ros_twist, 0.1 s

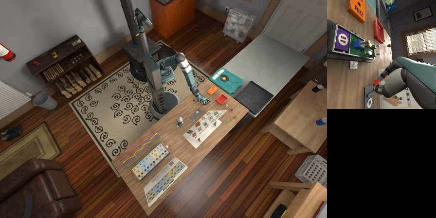R 213 -548 61, -32 -40 -86, 77 -63 1, 6, tips 15 31 124, 16 59 125, 7 45 63. Base. Camera -414 -1037 1551, 14 40 -90, 87 -48 -7

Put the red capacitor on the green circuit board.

twist: {linear: {x: 0.179, y: 0.113, z: 0.110}, angular: {x: -0.05, y: -0.02, z: 0.41}}
gripper: {position: 0.000}
thumb: {thumb_x: 0.000, thumb_y: 0.000, thumb_z: 0.000}
index: {index_x: 0.000, index_y: 0.000, index_z: 0.000}
middle: {middle_x: 0.000, middle_y: 0.000, middle_z: 0.000}
cmd_vel: {linear: {x: 0.000, y: 0.000}, angular: {z: 0.00}}
